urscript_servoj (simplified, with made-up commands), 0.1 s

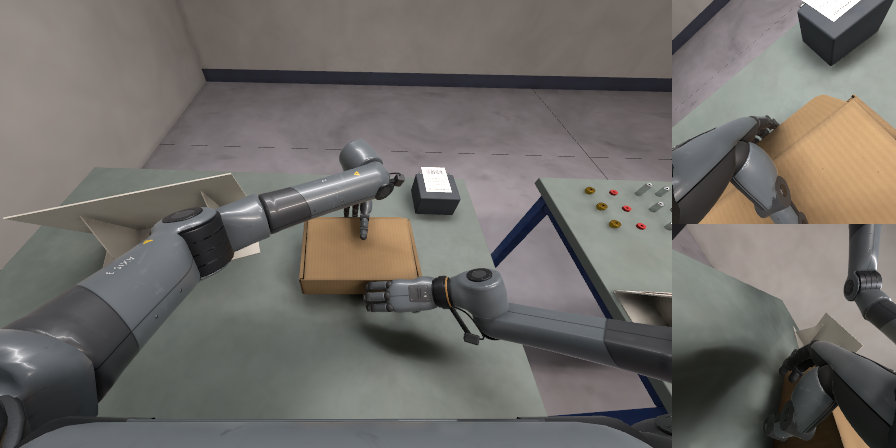R joints 19 76 -73 114 -26 19 38, 372 -118 34, 32 32 -89, -11 95 30, 60, tips 17 9 123, 27 85 125, 6 85 125, -16 85 121. L joints 62 12 -66 66 57 -83 62, 567 -68 71, -53 0 -85, -85 1 53, 96, tips 17 36 107, 31 -127 111, 6 -125 119, -20 -127 110. Torso joints 691. Base. Head 0 52. Camera 125 0 659, 61 0 -79, 0 -100 0
right: servoj([0.3356, 1.3266, -1.2689, 1.9816, -0.4469, 0.3280, 0.6559])
right: rq_move(97)
right: set_thumb([0.017, 0.009, 0.123])
right: set_index([0.027, 0.085, 0.125])
right: set_middle([0.006, 0.085, 0.125])
right: set_ring([-0.016, 0.085, 0.121])
left: servoj([1.0797, 0.2145, -1.1476, 1.1562, 0.9971, -1.4414, 1.0824])
left: rq_move(0)
left: set_thumb([0.017, 0.036, 0.107])
left: set_index([0.031, -0.127, 0.111])
left: set_middle([0.006, -0.125, 0.119])
left: set_ring([-0.020, -0.127, 0.110])
set_torso([0.691])
set_base([0.000, 0.000, 0.0000])
set_head([-0.0009, 0.9084])

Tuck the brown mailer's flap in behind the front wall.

right: servoj([0.3395, 1.3243, -1.2677, 1.9796, -0.4437, 0.3201, 0.6617])
right: set_middle([0.006, 0.085, 0.124])
right: set_ring([-0.016, 0.086, 0.121])
left: servoj([1.0775, 0.2149, -1.1489, 1.1617, 0.9984, -1.4441, 1.0839])
left: set_thumb([0.017, 0.037, 0.106])
left: set_index([0.031, -0.123, 0.114])
left: set_middle([0.006, -0.117, 0.125])
left: set_ring([-0.020, -0.126, 0.110])
